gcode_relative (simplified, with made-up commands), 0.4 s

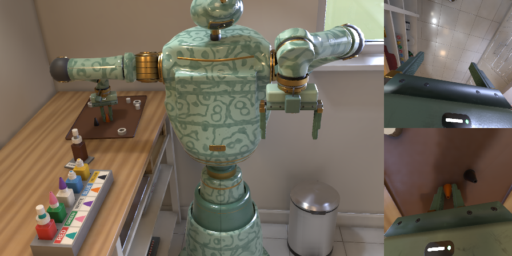R -173 -522 900, 1 -1 -100, 31 -95 1, 20. L 534 207 1240, 0 0 -100, 0 100 0, 110. Base. Camera 1401 111 1746, -86 -14 -49, -12 99 -6

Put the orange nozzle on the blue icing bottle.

T1 G91 G1 X19.6 Y-6.3 Z44.2 A0.0 B0.0 C0.0 S16.2
